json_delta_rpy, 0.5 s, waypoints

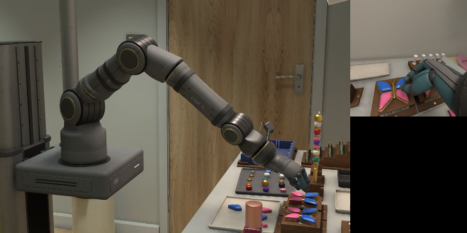R 675 -53 71, 36 47 -81, 79 -62 -1, 4, tips 13 26 105, 14 49 105, 5 37 62. Base. Camera 717 -1261 466, -28 94 -18, 96 29 0

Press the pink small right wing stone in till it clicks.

{"arm": {"position": {"x": -14.9, "y": 8.3, "z": -14.1}, "grip": 0.00, "thumb": {"thumb_x": 0.0, "thumb_y": 9.1, "thumb_z": 0.1}, "index": {"index_x": 0.9, "index_y": -7.0, "index_z": 0.3}, "middle": {"middle_x": 0.0, "middle_y": 0.0, "middle_z": 0.1}}, "base": {"forward": -0.1, "left": 0.0, "turn_left": 0.0}}
